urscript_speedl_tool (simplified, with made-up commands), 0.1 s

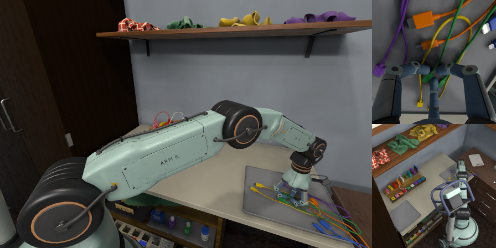R 415 545 498, -1 100 0, -74 -1 -67, 17, tips 0 -18 132, 11 6 133, -16 9 133. Base. Camera 551, 0 40 92, 100 0 0

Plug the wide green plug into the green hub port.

speedl(in_tool([0.000, 0.000, 0.000, 0.00, 0.00, 0.00]), a=5)
rq_move(229)
set_thumb([0.000, 0.000, 0.000])
set_index([-0.030, -0.006, 0.002])
set_middle([0.000, 0.000, 0.000])
set_base([0.000, 0.000, 0.00])
